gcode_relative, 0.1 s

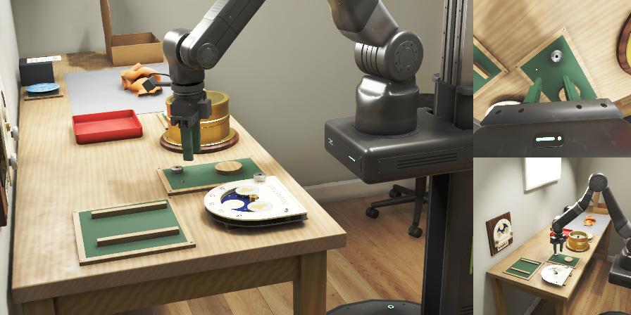R 547 63 67, 0 0 -100, -49 -87 0, 42. Base. Camera 803 1441 564, -23 -91 -35, -96 26 -4

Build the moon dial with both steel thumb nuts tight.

G91 G1 X8.7 Y-8.9 Z-1.4 A0.2 B0.3 C10.4 S41.9
